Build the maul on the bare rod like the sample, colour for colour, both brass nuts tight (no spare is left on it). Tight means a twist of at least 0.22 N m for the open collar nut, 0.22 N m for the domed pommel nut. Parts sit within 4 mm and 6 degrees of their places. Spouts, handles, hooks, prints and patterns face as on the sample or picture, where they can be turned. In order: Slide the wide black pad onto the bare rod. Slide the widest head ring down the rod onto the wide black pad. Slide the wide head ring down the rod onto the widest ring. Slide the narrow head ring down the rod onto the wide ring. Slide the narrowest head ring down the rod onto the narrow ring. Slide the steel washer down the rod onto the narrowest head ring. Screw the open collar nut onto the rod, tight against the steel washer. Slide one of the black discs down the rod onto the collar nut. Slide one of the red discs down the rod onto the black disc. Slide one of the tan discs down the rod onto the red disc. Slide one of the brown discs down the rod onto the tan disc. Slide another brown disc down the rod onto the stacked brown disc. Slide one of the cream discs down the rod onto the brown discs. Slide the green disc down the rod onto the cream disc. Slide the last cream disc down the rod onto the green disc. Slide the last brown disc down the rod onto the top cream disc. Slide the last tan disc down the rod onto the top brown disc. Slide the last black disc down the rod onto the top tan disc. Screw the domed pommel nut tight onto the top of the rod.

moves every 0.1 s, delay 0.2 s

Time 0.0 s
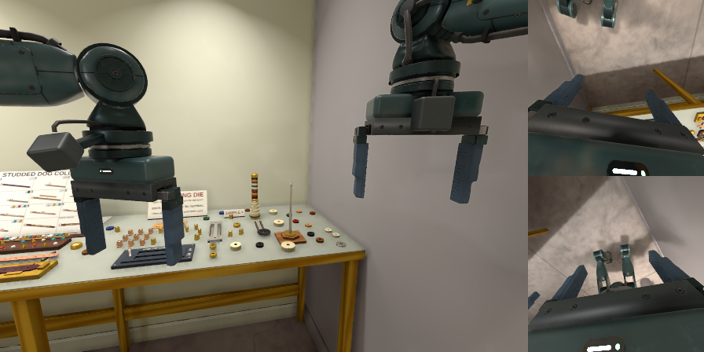C511 R549520321500600500598500478110e579484254 L457537316500600500402500520110e400493268 E512510

hold
R500498500 L500497500
R500491500e500491500 L500491500e500491500
R500483500e500482500 L500483500e500482500
R500477500e500478500 L500477500e500478500
R500475500e499479501 L500475500e501478500
R500476500e499479501 L500477500e501478500
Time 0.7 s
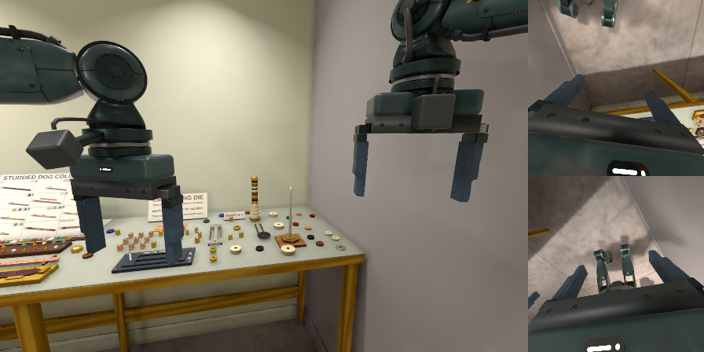C511 R549519321500600500598500479110e579485254 L457537316500600500402500520110e401494268 E512510

R500479500e500479500 L500479500e500479500
R500480500e500479500 L500479500e500479500
R500482500e501479499 L500481500e500480500
R500487500e502481499 L500488500e498483501
L500496500
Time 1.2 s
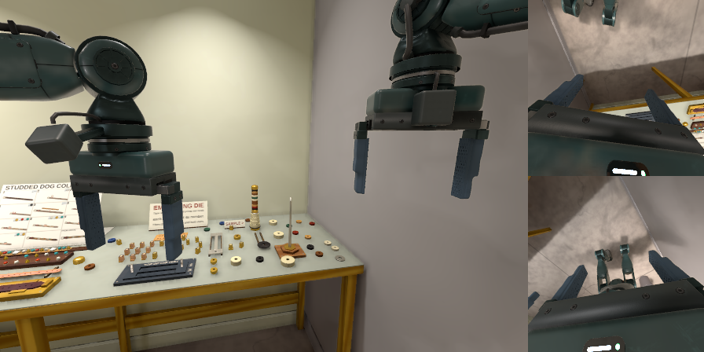C511 R549518321500600500598500479110e578485255 L457536316500600500402500520110e401494268 E512510

hold
hold
hold
hold
hold
R500502502499500500500
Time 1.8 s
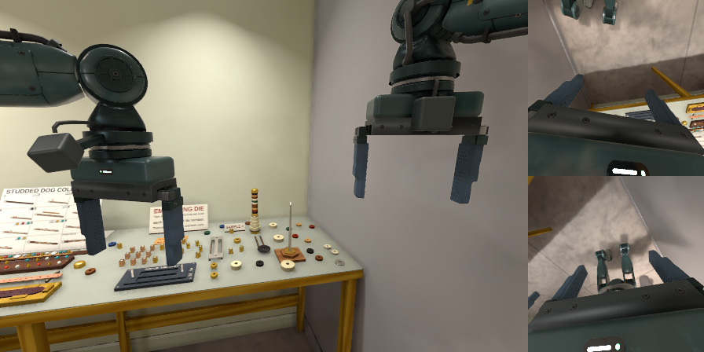C511 R549520321500600500598500478110e579484254 L457538316500600500402500520110e400493268 E512510

R500507505498500501500
R499515508496501501500
R499522511495501502500
R499528514493501503500
R498535517492501503500
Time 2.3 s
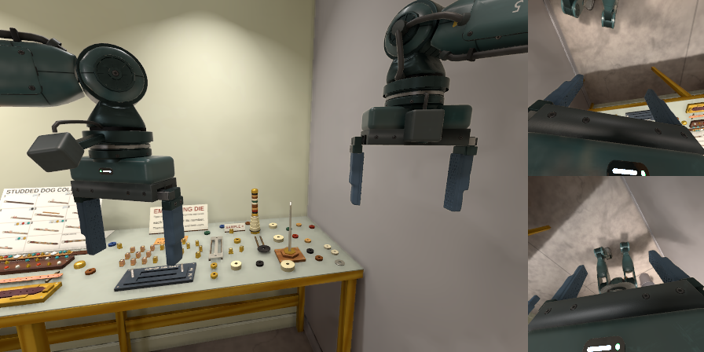C511 R549525324499600495598500478110e579486257 L457538316500600500402500520110e400493268 E512510

R497543518490502504500
R497549517489502504500
R496555515488502504500
R495560513487503504500
R493564509487503505500
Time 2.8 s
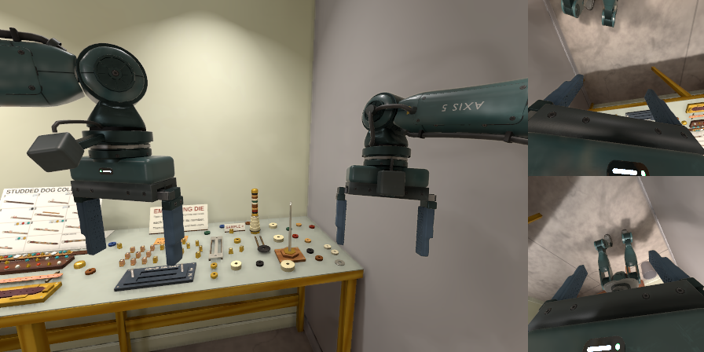C511 R547547332492597477597502475110e579497272 L457538316500600500402500520110e400493268 E512510

R492567505486503505500e502547529
R492568500486503504500e501550527
R491568496486503504500
R490566491486503504500
R489562487487503504500
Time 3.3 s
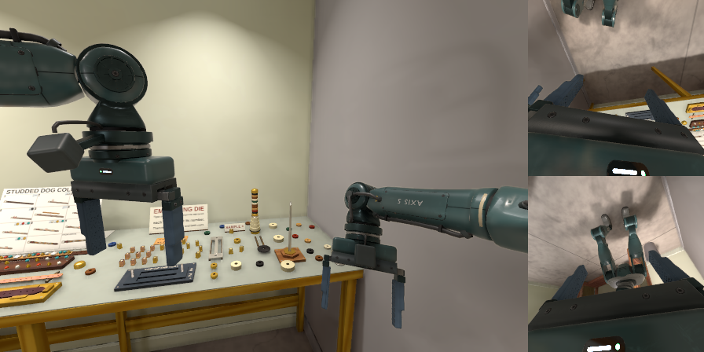C511 R543584335482587453595503469110e579521289 L457538316500600500402500520110e400493268 E512510

R489558485488504503500
R490553483489503503500
R491547482490502502500
R492539483491502502500
R493531484493502502500
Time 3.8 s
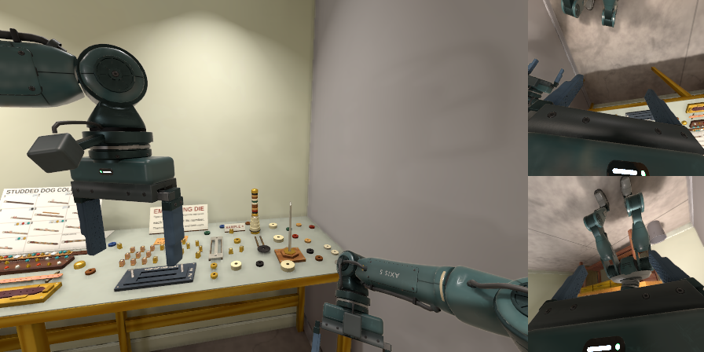C511 R537616326474571435593501463110e577547296 L457538316500600500402500520110e400493268 E512510

R494523487495502501500
R496515491497501500500
R498508496
R499503499499500500500
R500500500
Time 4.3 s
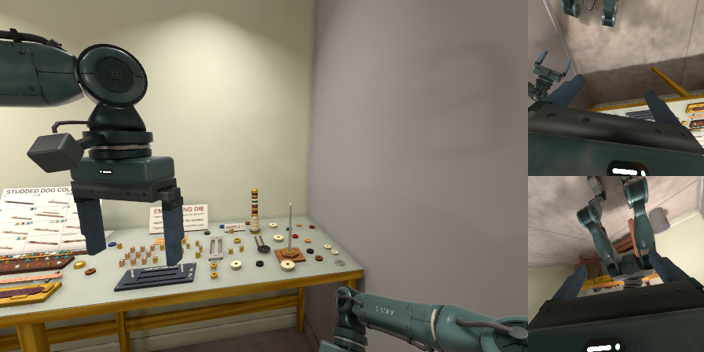C511 R534629319470564429592498460110e575559296 L457538316500600500402500520110e400493268 E512510

hold
hold
hold
R499503500501502501500
R497510500500504502500
R495518500499507503500
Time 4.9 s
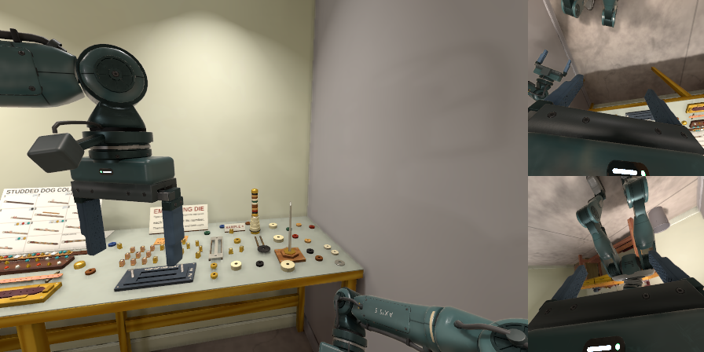C511 R534630319470563429592498460110e575560296 L457538316500600500402500520110e400493268 E512510

R493527501500511504500
R492534501500516505500
R492542500499520505500e508528491
R494550500499522504500e506532488
R497556500499525503500e507536485
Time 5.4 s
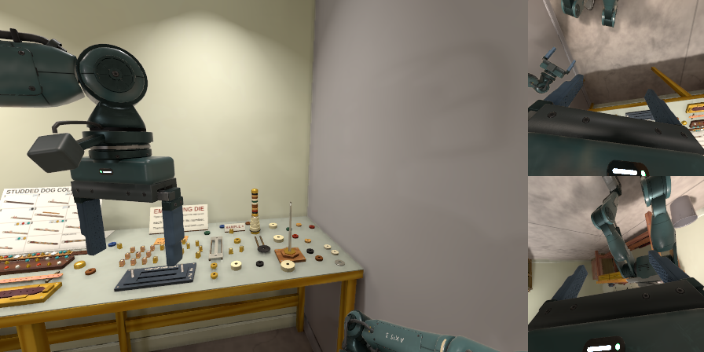C511 R530643319451560437581504442110e577569294 L457538316500600500402500520110e400493268 E512510

R501563498498529501500e509538480
R507570494497532498500e509540476
R515576489497533495500e509541471
R525580482496534492500e509541466
R536584473494535488500e509540462
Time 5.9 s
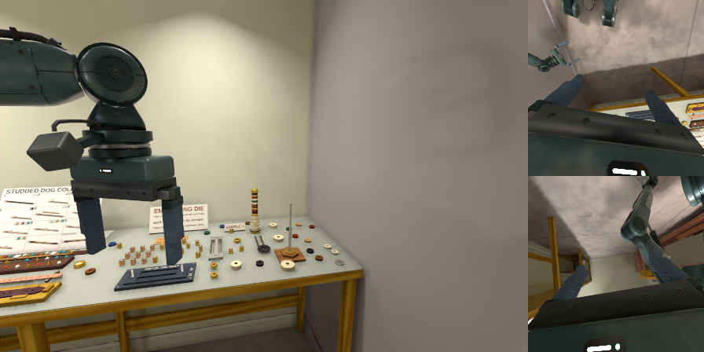C511 R531677317425557468540502409110e580589284 L457537316500600500402500520110e400493268 E512510

R546585462493534484500e508537459
R555583450493533481500e507533456
R564578438492531478500e506529453
R568571425490528476500e505526452
R566561413489525475500e504521452
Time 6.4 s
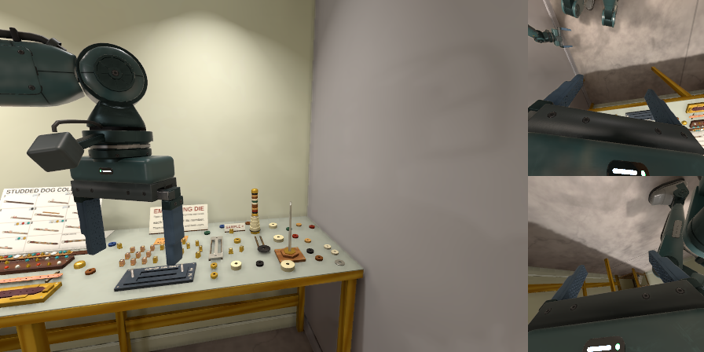C511 R555722296436576506477489403110e584611263 L457538316500600500402500520110e400493268 E512510

R557550403487520476500e502517454
R542539396486515479500
R526528394485511482500
R513519397485508485500
R506511406486505487500
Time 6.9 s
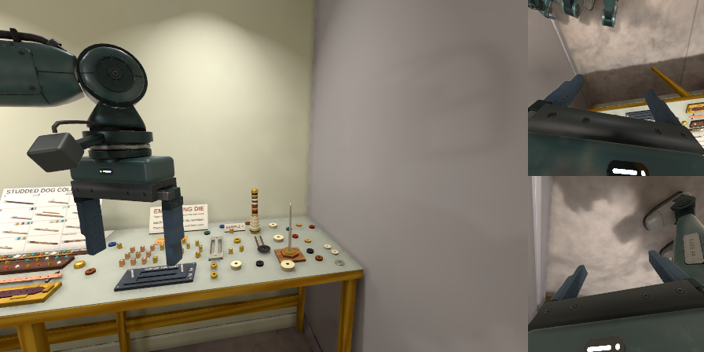C511 R585750245477597503437488423110e585622237 L457538316500600500402500520110e400493268 E512510

R502504418488504489500
R502499432491503491500
R501498447493502494500
R500498463495501496500
R500498479497500497500
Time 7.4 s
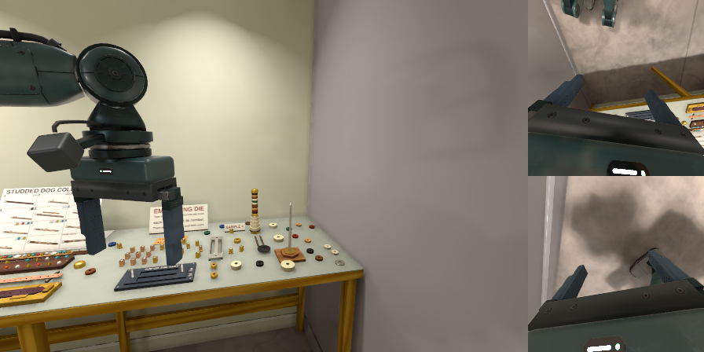C511 R588753199497599483428487432110e584624220 L457538316500600500402500520110e400493268 E512510

R500499492
hold
R499500500
hold
hold
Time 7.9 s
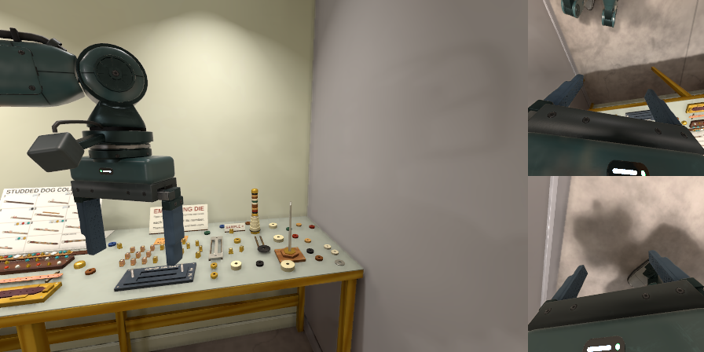C511 R588752191501598480427487433110e582624216 L457538316500600500402500520110e400493268 E512510

L499500502501500500500
L496502508504499500500
L491504517509498500500e497499492
L485505525514497501500e495499487
L479504532519497502500e493500484
L473503539523498502500e490502481
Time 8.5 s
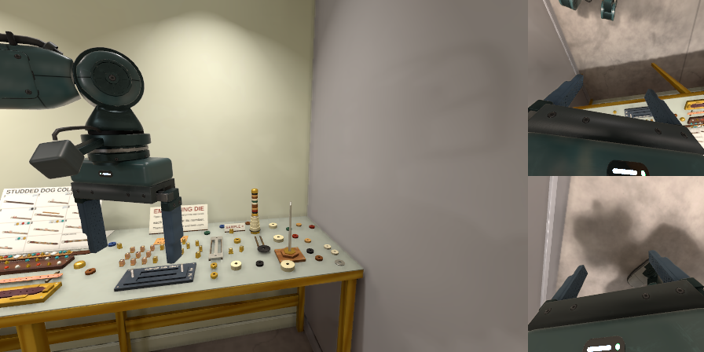C511 R588752191501598480427487433110e582624216 L455539319500600507402498519110e400493267 E512510

L467500542526500503500e489503479
L463496542528502505500e488505477
L462492540529505506500e487507475
L464490536529508507500e487509474
L468488530528511509500e487510475
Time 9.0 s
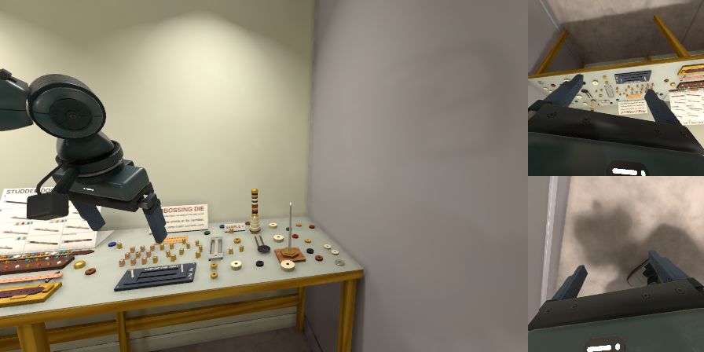C511 R588752191501598480427487433110e582625216 L440539340494588548402486514110e394494257 E512510

L475488522526514510500e487512475
L484491514524516510500e487513476
L492494507521517510500e488514478
L500497501518518510500e490514481
L506501496515518509500e491514484
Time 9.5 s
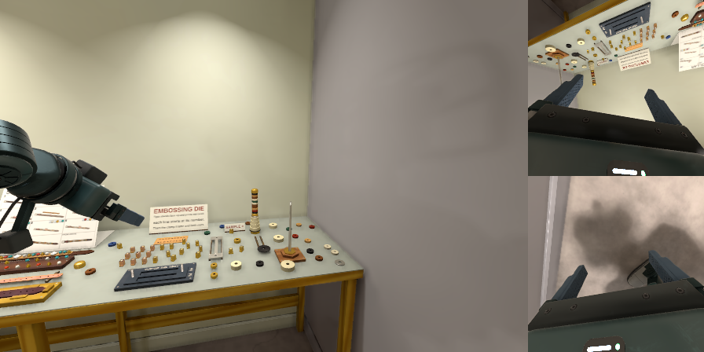C511 R588752192501598480427487433110e582625216 L425534354500553585410462523110e387500243 E512510

L510503493512516507500e492513486
L511504491509514506500
L510504492506511505500
L507503494504508503500
L504501497502504501500
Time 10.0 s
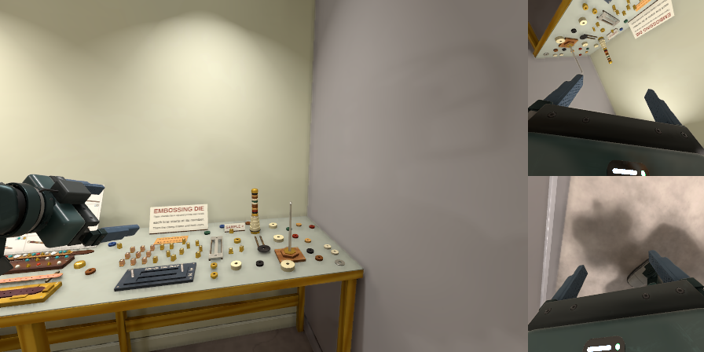C511 R588752191500598480427487433110e583624216 L429535352522530593427442537110e382508235 E512510

L502501499
hold
L500500500500500500500
hold
hold
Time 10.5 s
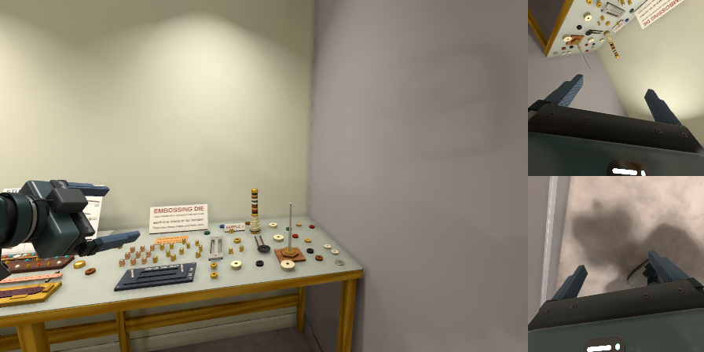C511 R588752191501598480427487433110e583624216 L431535350529528592432438540110e381510234 E512510

L499498500501501500500
L498495501503502500500
L497491502506503501500
L496488503508504502500
L496485503510506502500
L495483503513507503500
L495482503515508505500
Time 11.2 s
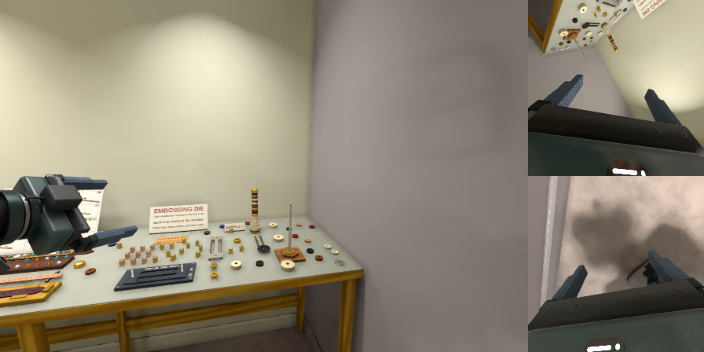C511 R588752191501598480427487433110e583624216 L430532351532521592435434538110e379513233 E512510

L496481502517509506500
L499483501518511507500
L501486500520512509500e488532510
L505489499521512511500e488535513
L510493498521513514500e491533518
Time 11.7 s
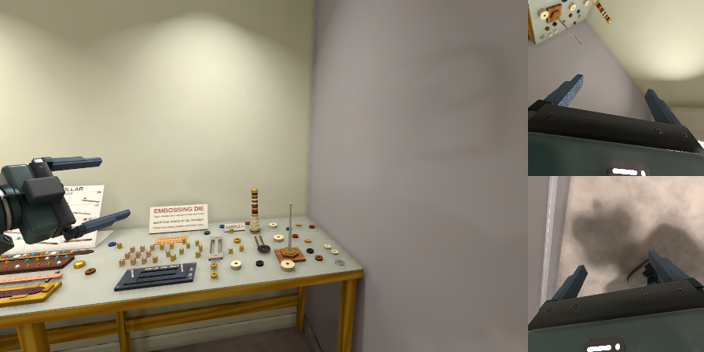C511 R588752191501598480427487433110e583624216 L429522352547498588447419526110e374525234 E512510

L516498498521514516500e493531522
L521504498522515518500e495528526
L526510498522515521500e498524530
L530515498522516523500e500519532
L533519498521516525500e502514534
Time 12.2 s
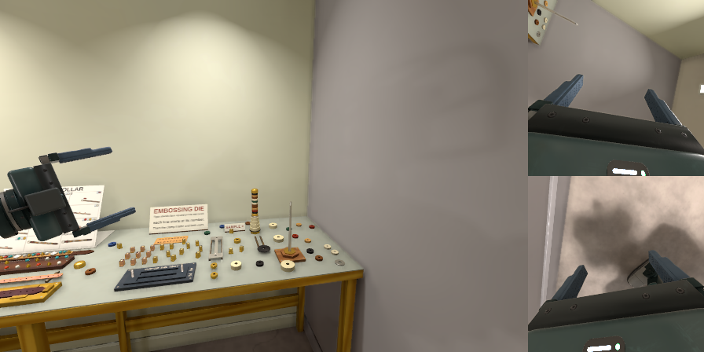C511 R588752191501598480427487433110e582625216 L436519351571482568476403499110e369543245 E512510

Re499500500 L533524498521517527500e505510535
L532528499520517529500
L528531501519516531500
R500500500e500499500 L523533502518515532500e510493532
L516532504517514532500e512486527
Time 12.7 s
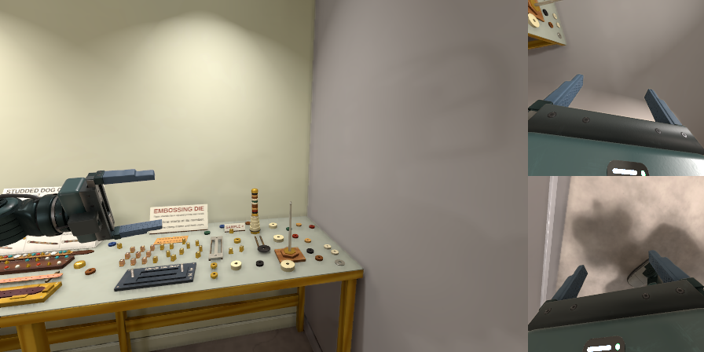C511 R588752191501598480427487433110e583624216 L453530350593502537517410460110e371549264 E512510

L508530506517514533500e512483526
L500527509514512532500e512482522
L493522510512509531500e512480519
L488516511511507530500e511479514
L484512511509506527500e511479512
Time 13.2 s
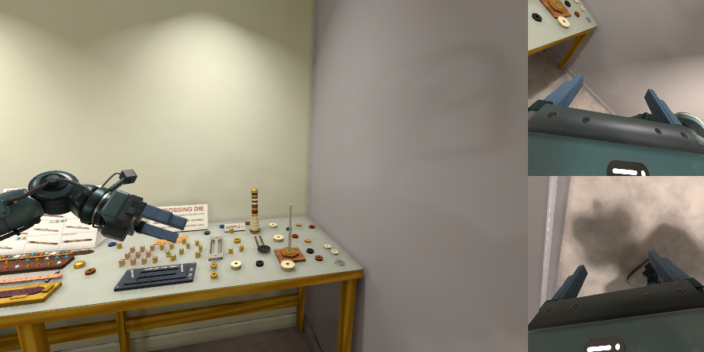C511 R588752191500598480427487433110e583624216 L460547353585549520546449428110e377543279 E512510

L482507511507504524500e510481509
L482503510506503521500e508483506
L483501508505502517500e507485504
L486499506504501513500e505488502
L490498504502500509500
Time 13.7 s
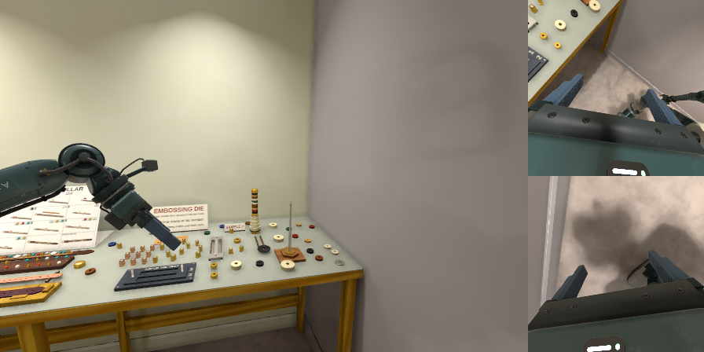C511 R588752191501598480427487433110e582624216 L451553359555580524554488417110e383532285 E512510

L494499502501500505500
hold
L500500500500500501500
L500500500
hold
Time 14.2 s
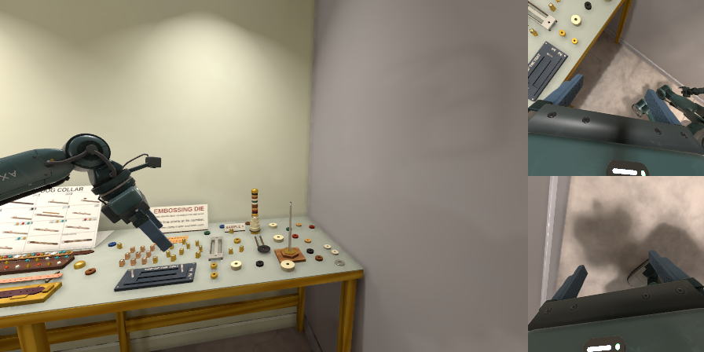C511 R588752191501598480427487433110e582624216 L446552361542586527555500416110e384529285 E512510

hold
B504502498
B512505493
B521509488
B529513484
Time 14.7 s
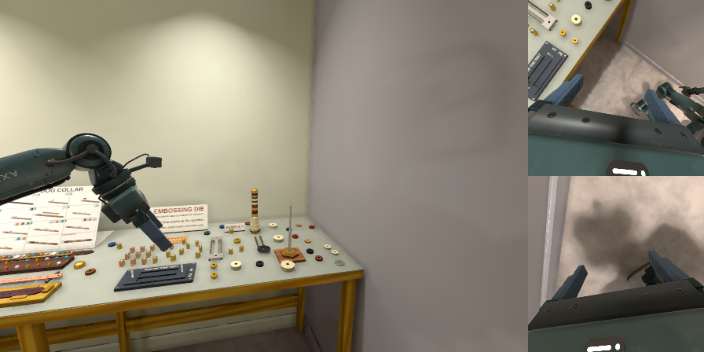C511 R588752192501598480427487433110e582625216 L446552362542587527555500416110e384529286 E512510

B536517480
B543519476
B549521473
B554523470
B558525467
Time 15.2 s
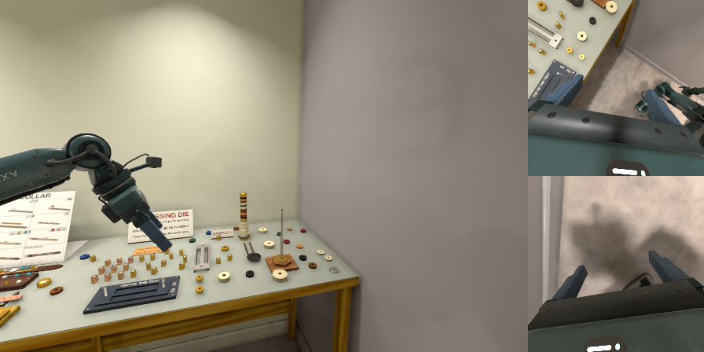C511 R588752192501598480427487433110e582625216 L446552361542587527555500416110e384529286 E512510

B561526466
B563527465
B563527464
B562526465
B561526466
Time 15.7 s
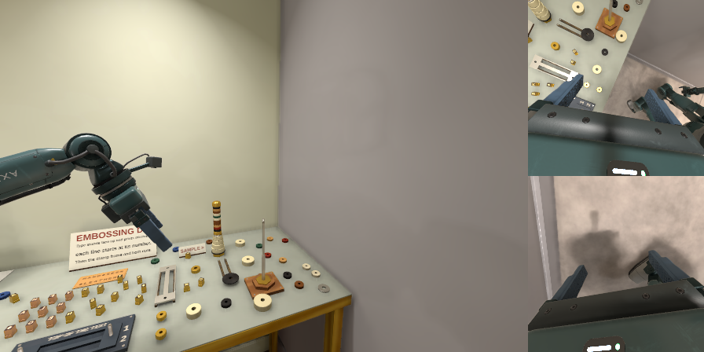C511 R588752191501598480427487433110e582625216 L446552361542587527555500416110e384529286 E512510

B558525468
B554523470
B549521472
B543519475
B536516480
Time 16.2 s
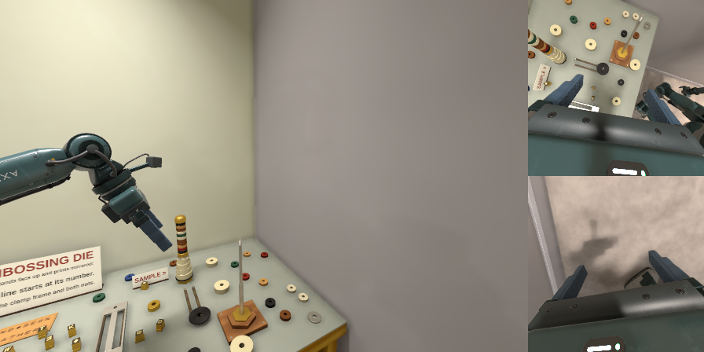C511 R588752191501598480427487433110e583624216 L446552361542587527555500416110e385528285 E512510

B529513484
B521509488
B512505493
B504502497
hold
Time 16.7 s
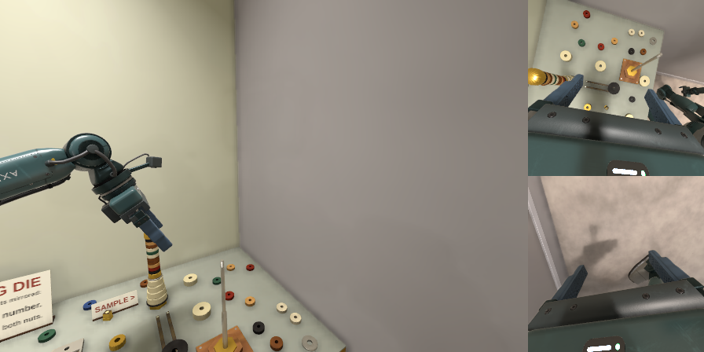C511 R588752191501598480427487433110e582624216 L446553361542587527555500416110e384528285 E512510

hold
hold
hold
E501503
E506521
E515551
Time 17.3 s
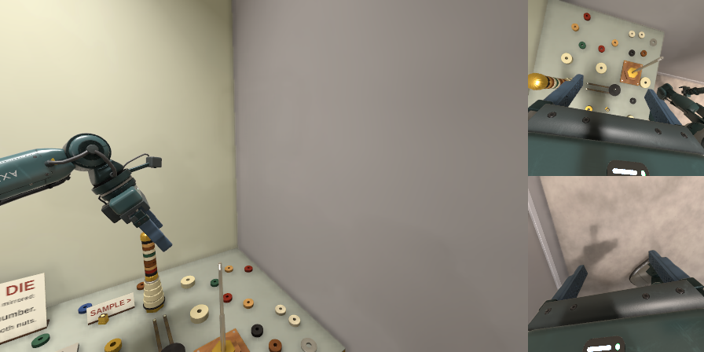C511 R588752191501598480427487433110e582624216 L446552361542587527555500416110e384529286 E512510

E524582
E530601
E529599
E522576
hold
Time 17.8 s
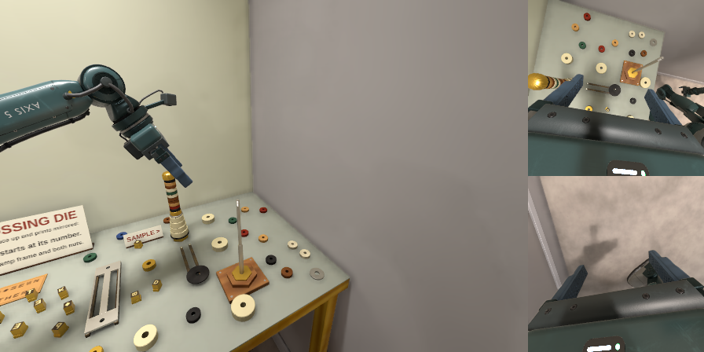C527 R585746185499598480422487439110e581618210 L457546366544587524547500412110e390522296 E517527

hold
hold
hold
hold
hold
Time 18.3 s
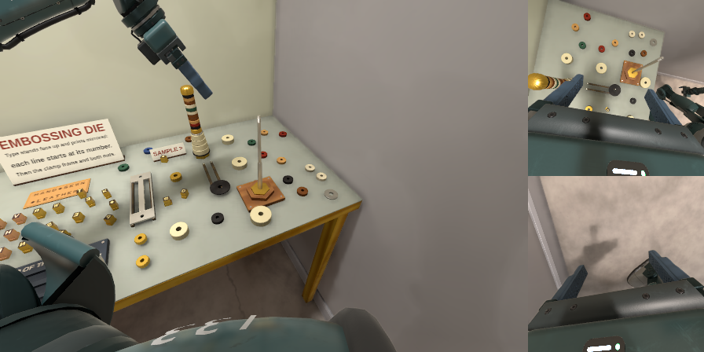C542 R581740181497598480417487445110e580613206 L468540372545587520541500409110e395517306 E521542

hold
L495500497501497500460
L489500494502494500500
L483501491502490499500
L479503488502486498500
L478506487501484497500
L480507488501483497500
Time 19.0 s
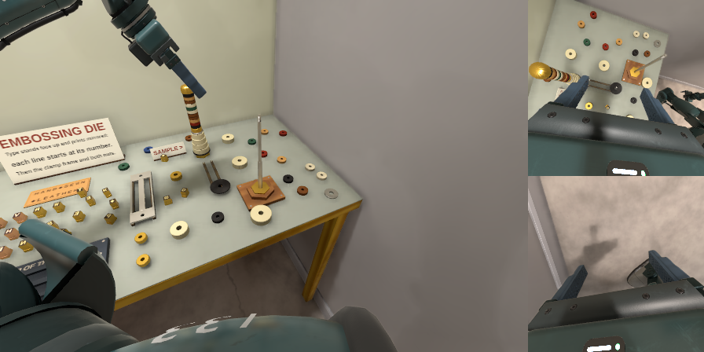C542 R581740181497598480417487445110e580612206 L464540369544586526549502413088e391519303 E521542

L483510489502483498500
L485512490502483498500
L488515492502483498500
L491517494502482498500
L495519495503482499500
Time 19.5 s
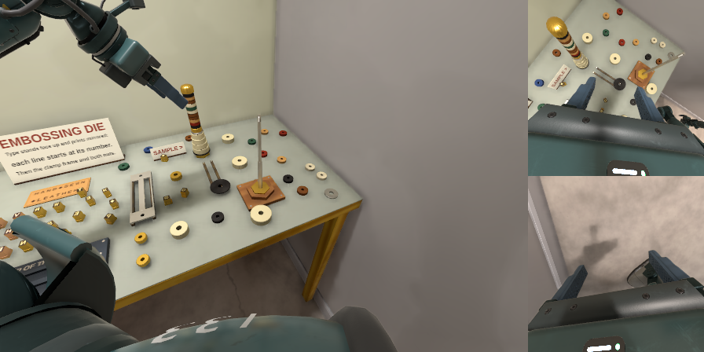C542 R581740181497598480417487445110e580612206 L453545363538582543574502432070e381531292 E521542

L498521496503482499500
L501525498502482499500
L504527499503483499500
L509528500503483499500
L512530502503482499500
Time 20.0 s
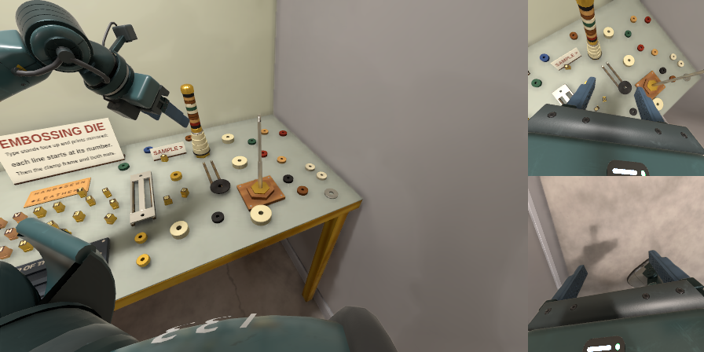C542 R581740181497598480417487445110e580612206 L451556360523578558592501461070e379537288 E521542

L515533504503482499500
L517535505504482500500
L519536507504483500500
L521536507503484500500
L520532507503485500500e538487540
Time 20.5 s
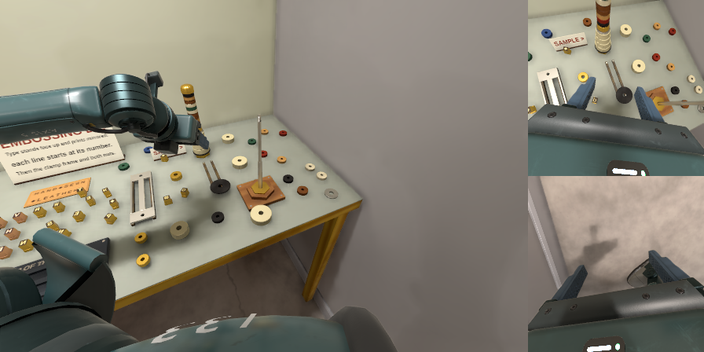C542 R581740181497598480417487445110e580612206 L458573362505574568600501492070e385532298 E521542

L516526505503488500500
L511520504502491500500
L507518502501494500500
L505520501500497500500
L503522501
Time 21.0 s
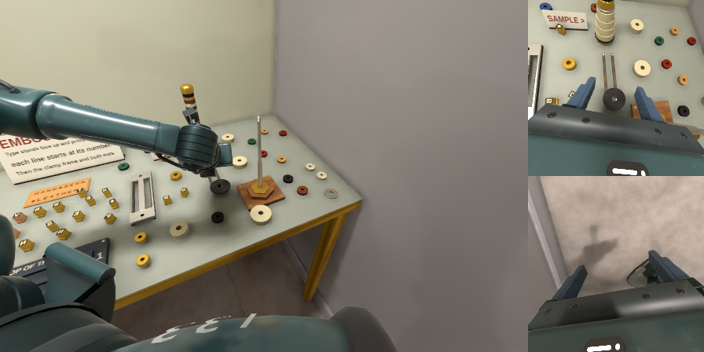C542 R581740181497598480417487445110e580612206 L468590365488570570599500516070e403527317 E521542

L501518501
L500512500500500500500
L500506500
hold
hold
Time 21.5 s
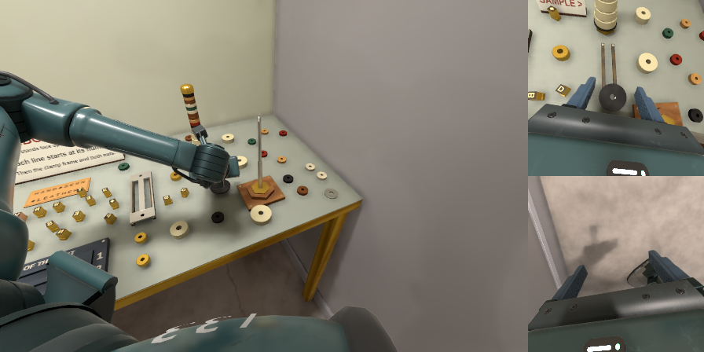C542 R581740181497598480417487445110e580612206 L469599365486570570598500519070e407531321 E521542

hold
L501506498500500499497
L502512497501500499500e504504503
L501517498e508503505
L501518500e507506505
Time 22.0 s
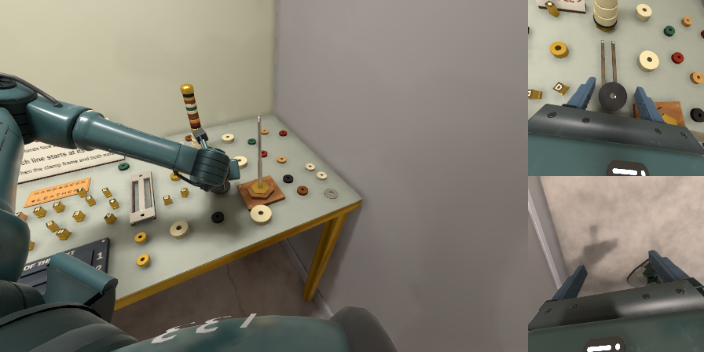C542 R581740181497598480417487445110e580612206 L470602365487570570598499519067e408532321 E521542

L501514500
L500509500
L500504499
hold
L500500500
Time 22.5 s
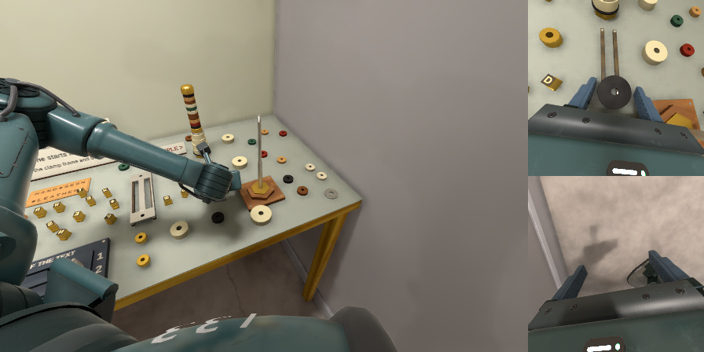C542 R581741181497598480417487445110e579613206 L470609365487570570598499519067e410534323 E521542

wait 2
L500501500
L500503500
L500504500
L500504500
L500505500
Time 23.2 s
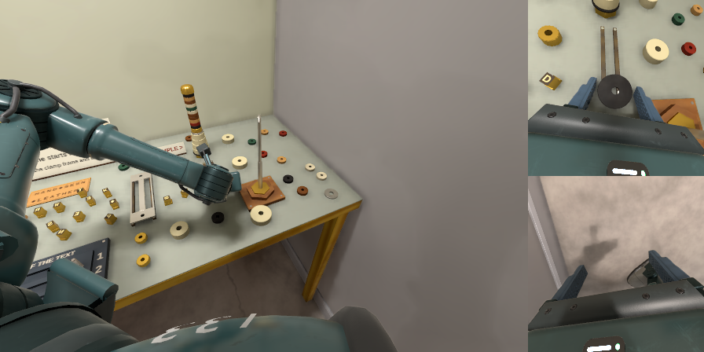C542 R581741181497598480417487445110e579613206 L470610364487570570598499519067e411535323 E521542

L500500500
hold
hold
hold
hold
hold
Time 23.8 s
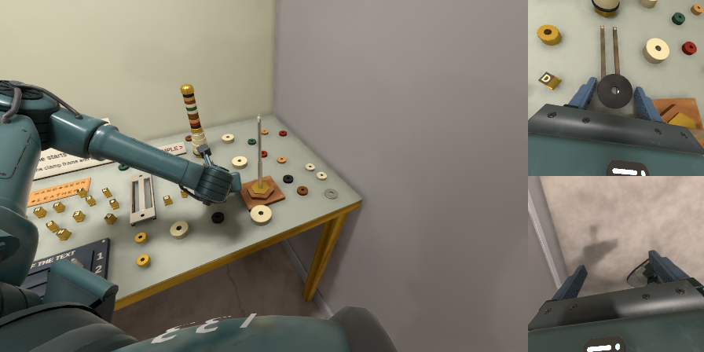C542 R581741181497598480417487445110e579613206 L470610364487570570598499519067e411535323 E521542

L500497500
L500494500500500500483
L500495499
L500498499
hold
L500498500
L500492500
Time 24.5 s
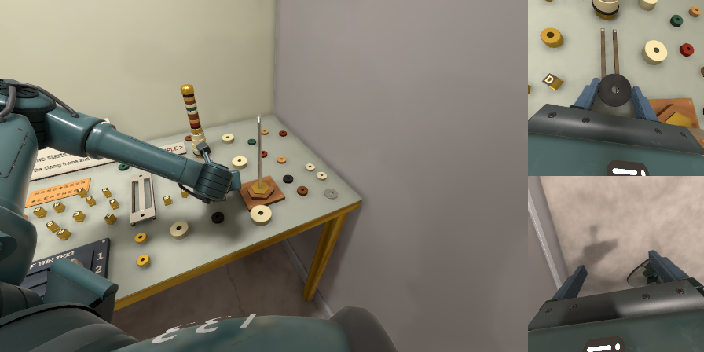C542 R581741181497598480417487445110e579613206 L470608364487570570598499519056e410535323 E521542

L501483500500500500491
L502469499
L503459497500502500500e491481492
L508453493500505500500e491478491
L513451489500507500500e494480492
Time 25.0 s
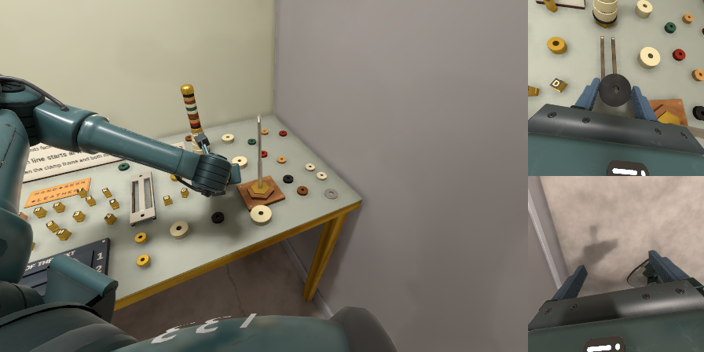C542 R581741181497598480417487445110e579613206 L470600364487570570598499519055e408532321 E521542

L516451487500507500500e497481494
Re501500500 L517452486500508500500e500480494
L519453486500509500500e502478494
L520453486500509500500
L522453485500509500500
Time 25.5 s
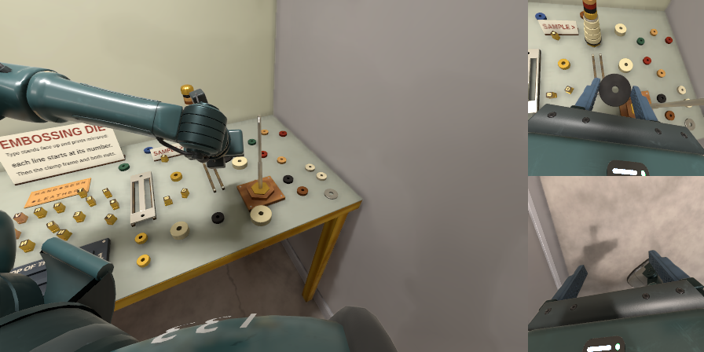C542 R581741181497598480417486445110e578613206 L477574358496569572600499507055e405521317 E521542

L523455484500510500500
L525459484500509500500
L526464485500508500500
L523473488500505500500e517480500
L519484490500503500500e515483500
